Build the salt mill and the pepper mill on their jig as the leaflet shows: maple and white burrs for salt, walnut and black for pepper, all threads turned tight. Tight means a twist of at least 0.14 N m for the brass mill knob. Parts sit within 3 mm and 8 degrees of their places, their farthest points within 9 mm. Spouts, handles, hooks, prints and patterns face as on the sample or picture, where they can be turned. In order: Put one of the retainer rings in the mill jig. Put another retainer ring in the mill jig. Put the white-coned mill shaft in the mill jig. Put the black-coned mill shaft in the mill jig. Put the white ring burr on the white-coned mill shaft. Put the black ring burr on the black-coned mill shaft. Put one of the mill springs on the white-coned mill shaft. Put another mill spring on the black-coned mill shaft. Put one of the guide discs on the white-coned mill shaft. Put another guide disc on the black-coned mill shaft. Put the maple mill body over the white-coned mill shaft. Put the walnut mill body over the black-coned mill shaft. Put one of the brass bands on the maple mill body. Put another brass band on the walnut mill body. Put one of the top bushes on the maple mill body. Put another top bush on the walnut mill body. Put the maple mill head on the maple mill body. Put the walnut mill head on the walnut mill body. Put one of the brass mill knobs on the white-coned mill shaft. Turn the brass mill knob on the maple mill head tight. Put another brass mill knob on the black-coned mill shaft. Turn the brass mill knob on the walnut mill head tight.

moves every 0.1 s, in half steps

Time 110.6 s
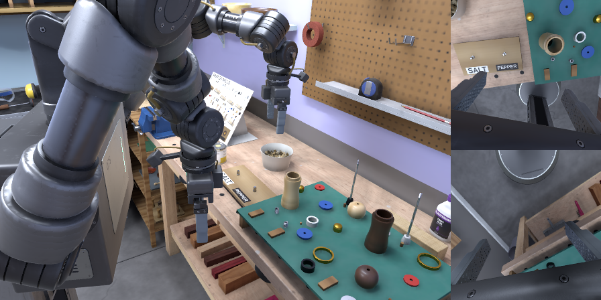C528 R487619393500600500489500599110e478506345 L538607494500600500511500401110e479530515

hold
R500496500 L500496500
R500486500e500486500 L500486500e500486500
R500472500e500470500 L500472500e500470500
R500456500e500456500 L498456499e500456500
R498446499e496452495 L498446499e500450497
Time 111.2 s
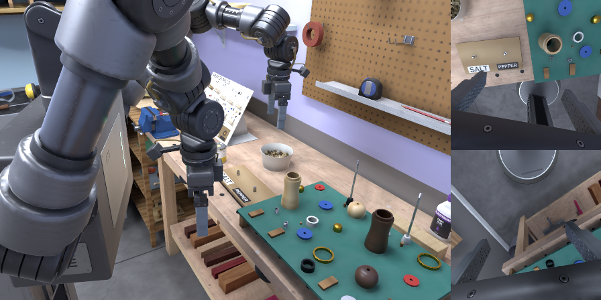C528 R487614393500600500489500599110e478501345 L538602494500600500512500401110e479525515

R498442499e493450492 L498440499e498448496
R500446500e496452495 L500446500e500450497
R500454500e500454500 L500454500e500454500
R500456500e502454501 L500456500e500454500
R500456500e502454501 L500456500e500454500
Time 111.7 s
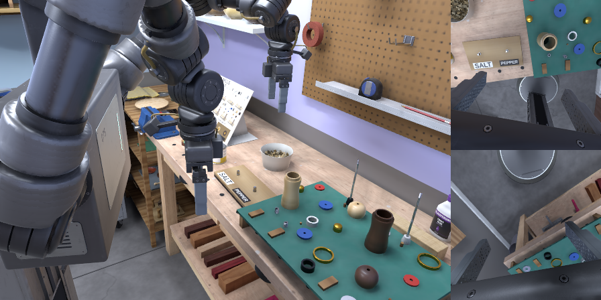C528 R487602393500600500489500599110e477489344 L538589493500600500511500401110e479514514

R500454500e502454501 L500454500e502454501
R500454500e502454501 L500454500e502454501
R500454500e502452501 L500452500e500454500
R500454500e500454500 L500452500e500454500
R500456500e500456500 L500456500e500456500
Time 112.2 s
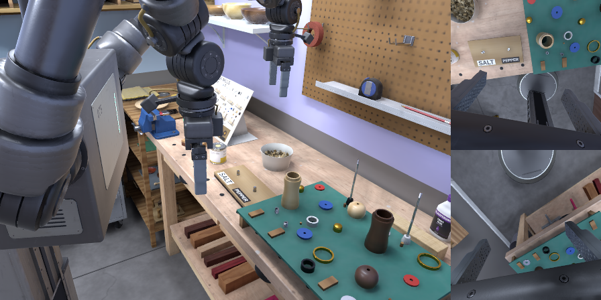C528 R487590393500600500489500599110e477478344 L538578494500600500512500401110e479502514

R500460500e502456501 L500460500e500458503
R498470499e508460509 L498470499e504462505
R498484499 L498484499
L500496500
hold
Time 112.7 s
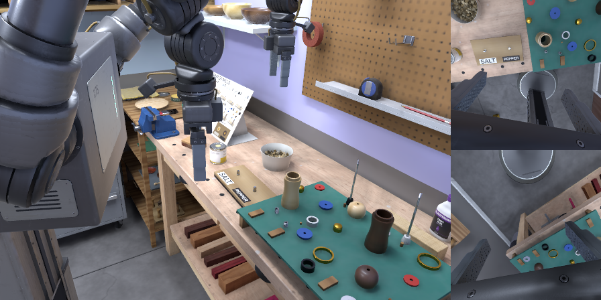C528 R487584393500600500489500599110e478471345 L538572493500600500511500401110e479495515

hold
hold
hold
B500500501
B500500506
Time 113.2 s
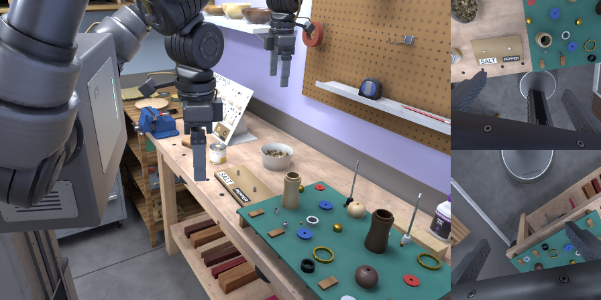C528 R487584393500600500489500599110e478471345 L538572494500600500512500401110e479495515

B500500513
B500500522
L498500503 B500500530
B500500538
R498498503 B500500546
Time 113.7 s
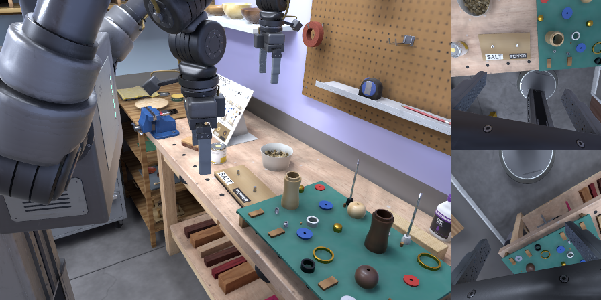C528 R488584399500600500480500598110e483471351 L530572504500600500520500402110e469495521

L498498503 B500500552
B500500559
B500500564
R500500500 B500500571
B500500575
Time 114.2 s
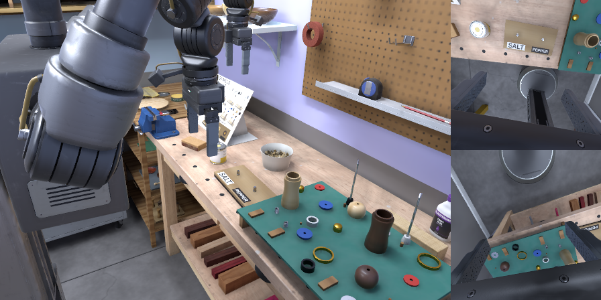C528 R487584417500600500460500592110e493471368 L506572528500600500540500408110e443495531

R499500502 L497500500 B500500579
B500500583
B500500584
L498498499 B500500588
B500500587
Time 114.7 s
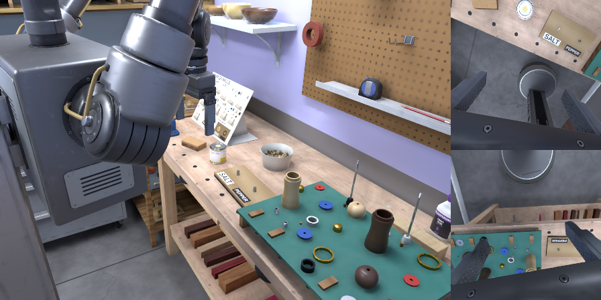C528 R480584439500600500435500576110e500471394 L466572551500600500565500424110e405495536

L498498499 B500500589
B500500589
B500500588
B500500583
B500500582
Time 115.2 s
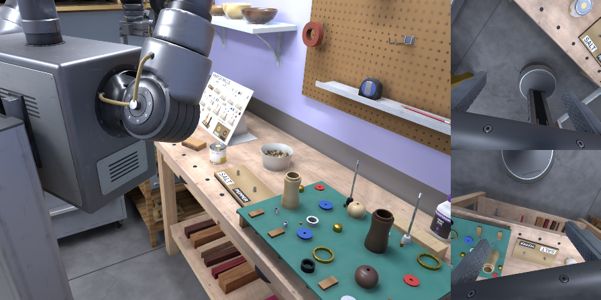C528 R468584458500600500416500555110e499471423 L423572562500600500584500446110e365495528

B500500579
B500500575
B500500569
B500500563
L503500500 B500500556
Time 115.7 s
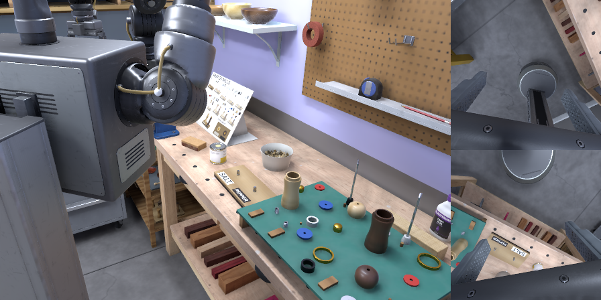C528 R450584473500600500404500528110e492471446 L377572559500600500596500472110e335495513

B500500550
B500500542
B500500536
B500500528
L503500500 B500500520
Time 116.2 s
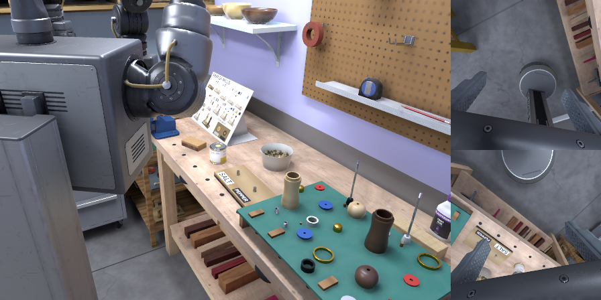C528 R440584478500600500401500514110e485471458 L355572553500600500599500486110e320495501

R503500500 B500500512
L504498501 B502500504
L504498501 B512500500
B527500499
B543500500
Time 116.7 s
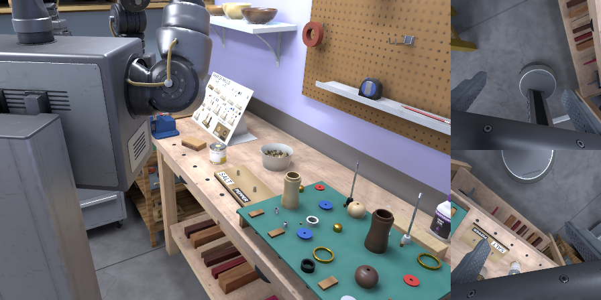C528 R439584481500600501401500512110e484471464 L353571554500600501599500488110e319495504

B553500500
B559500500
B558500500
B551500500
B540500500
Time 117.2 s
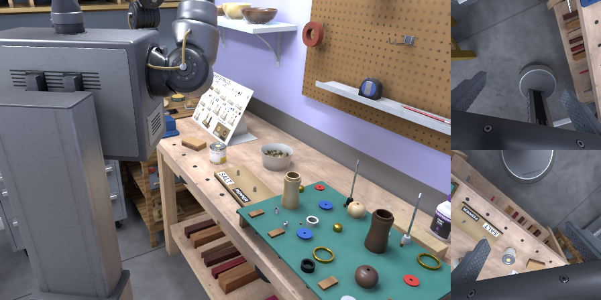C528 R443585513500600499401500512110e488471492 L357573586500600499599500488110e322495532

B523500500
B509500498
B501500490
B499500477
R502498497 B499500463
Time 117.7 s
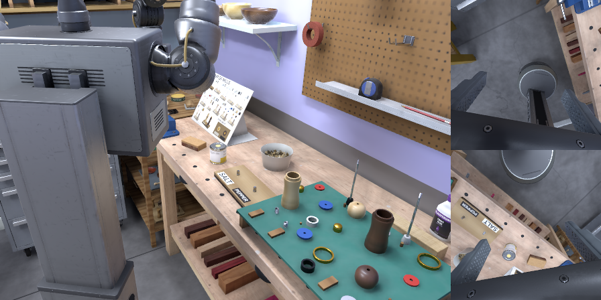C528 R445584516500600500401500514110e490471496 L361572591500600500599500486110e326495540

L508502506 B500500451
B500500441
R506502502 B500500432
L504498498 B500500425
B500500421
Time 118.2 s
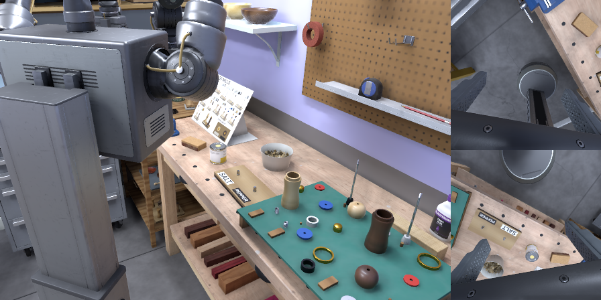C528 R461584508500600500406500535110e499471478 L395572600500600500594500465110e349495557

R499498494 B500500419
B500500420
B500500425
B500500430
B500500439
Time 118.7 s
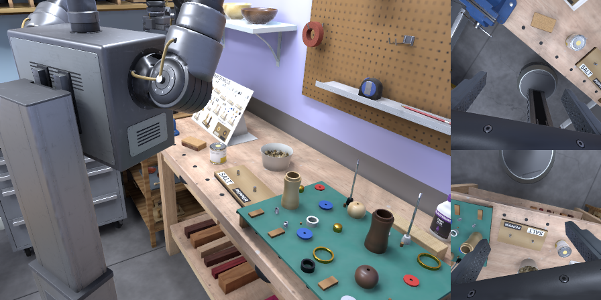C528 R477584492500600500420500560110e505471453 L439572599500600500580500440110e382495570

B500500448
L494498498 B500500459
B500500472
R498500503 L496500502 B500500486
R496500505 L495502504
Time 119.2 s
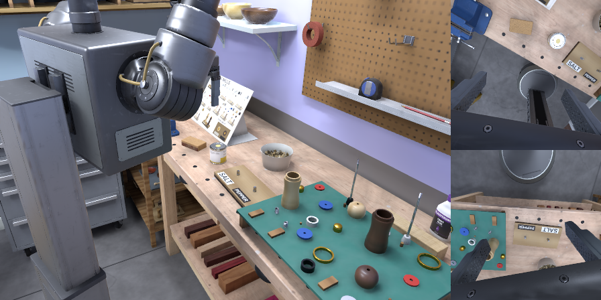C528 R482584483500600500428500570110e506471441 L458572594500600500572500430110e399495573

hold
hold
hold
hold
hold
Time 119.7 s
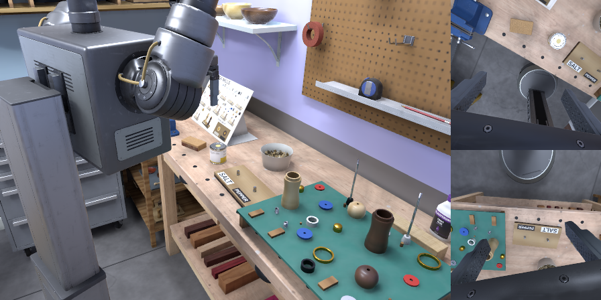C528 R482584484500600500428500570110e505471441 L457572594500600500572500430110e398495574

hold
hold
hold
hold
R502498504502504501500
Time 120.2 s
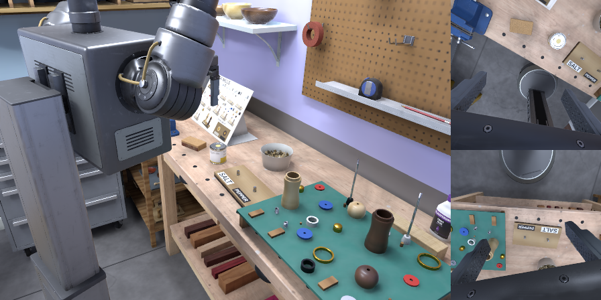C528 R482584484500600500428500570110e505471441 L457572594500600500572500430110e398495574

R508494513508510503500
R516488529512520507500e537512487
R525482543517532510500e557520480
R540476557522544514500e575528473
R557472565524556518500e585536463
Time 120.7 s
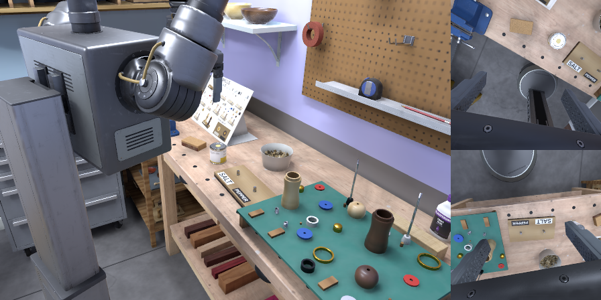C528 R486581492495599511444488582110e515474437 L457572594500600500572500430110e398495574

R576468569526566522500e596548454
R597468567528576526500e602560446
R621472558529586529500e607570437
R647480544526596532500e605582429
R670492526524602535500e600594420
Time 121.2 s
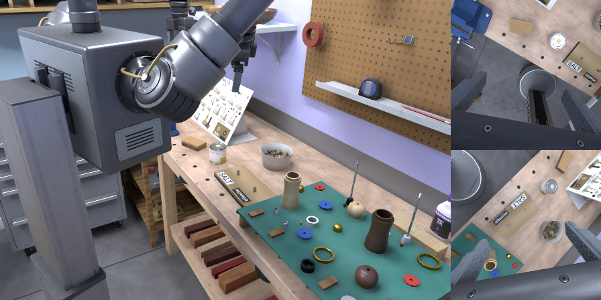C528 R511574507490592538510463592110e540489424 L457572594500600500572500430110e398495574

R688508502520608537500e590602412
R703526474516614539500e580610405
R705546443511614538500e566612402
R703566411507614538500e551614398
R687582385504610535500e534608398
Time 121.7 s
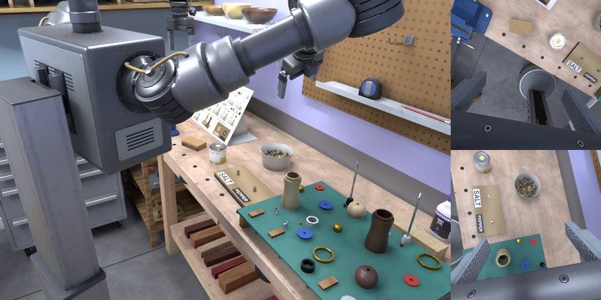C528 R558582499505585552588471538110e558515401 L458572594500600500572500430110e398495574

R667592365501606533500e520602400
R644596350499600529500e506592405
R617594345495592526500e497582410
R591588348493580522500
R567578363494568518500
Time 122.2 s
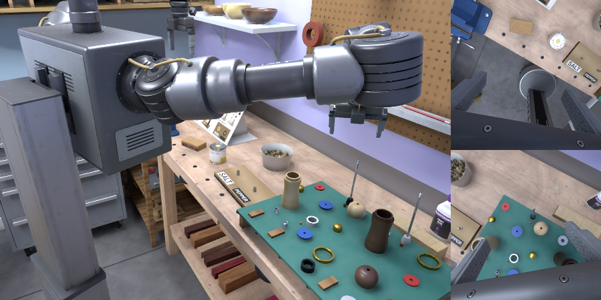C528 R592604464521590539592495462110e559537379 L458572594500600500572500430110e398495574

R545566382493556512500
R530548410494542511500
R516530442495526506500
R506514472498512503500
R502504491
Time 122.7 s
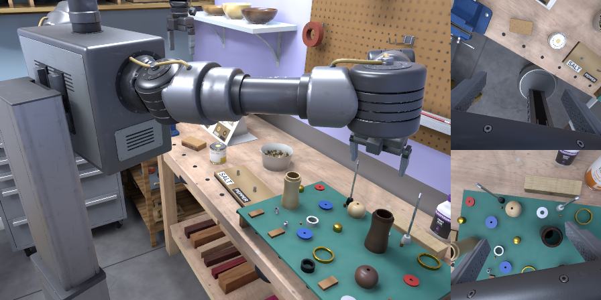C528 R599615444524593529576500435110e556544369 L458572594500600500572500430110e398495574

hold
hold
hold
R498496499499510502460
R499494494496522502460
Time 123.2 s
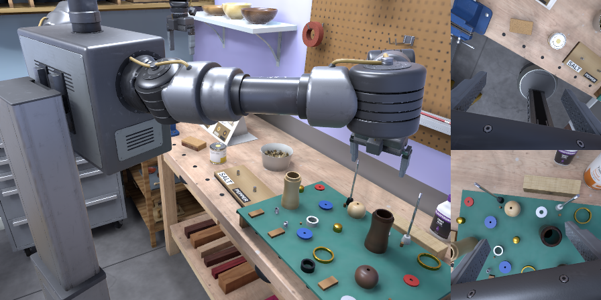C528 R599615444524593528575500433110e557544370 L458572594500600500572500430110e398495574

R497496490495532504460
R495500484495538506460
R489506474494540508473
R485514466494542508500
R481522458494542508500
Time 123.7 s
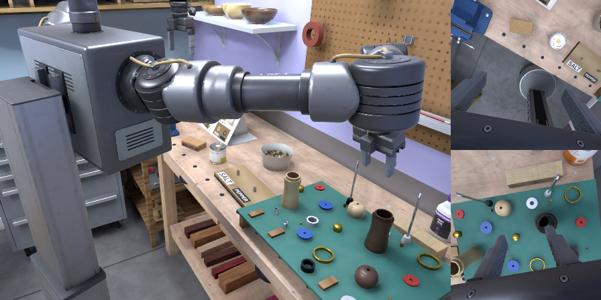C528 R598615440527595517554500416056e558542372 L458572594500600500572500430110e398495574

R479530452497542508500
R476538445497542508500
R473546440497540508500
R470552433498540509500
R466558428498540509500
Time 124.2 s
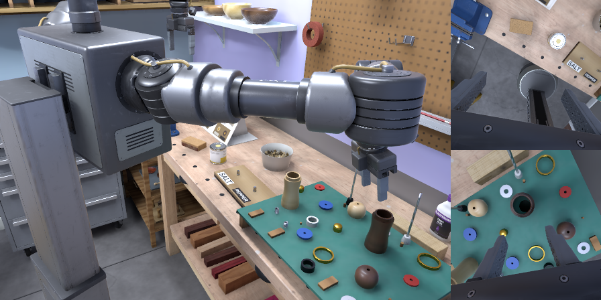C528 R591625426524597505518500402056e556547367 L458572594500600500572500430110e398495574

R468556432498540509500
R471552439498538509500
R473544445501538508500
R474542448501538508500
R474544448501540508500
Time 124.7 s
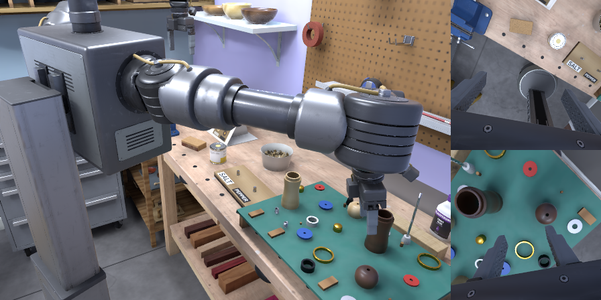C528 R584637411517598498485500401056e551553359 L458572594500600500572500430110e398495574

R475544449501542508500
R475544449503542510500
R474542451503542510500
R474542451504540508500
R474542451504540508500
